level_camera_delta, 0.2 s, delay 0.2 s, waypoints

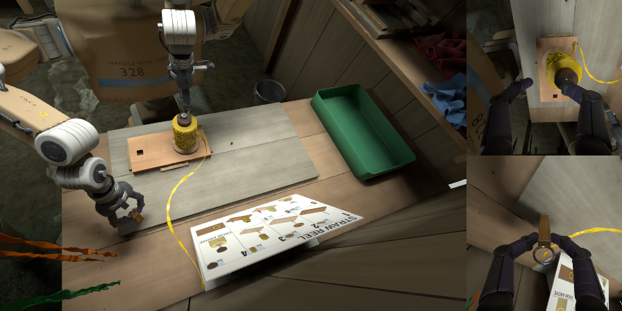R -187 665 137, 21 97 -13, 54 0 84, 13, tips 0 -15 146, 0 15 146. L -72 525 461, 0 100 0, 33 0 -94, 35, tips 0 25 145, 0 -27 146. Base. Camera 1558, 14 87 47, 99 -16 0

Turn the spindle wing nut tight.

R500500500500500500487t500522489i500469483 L512501474504500501501t500502500i500499500 B500500500
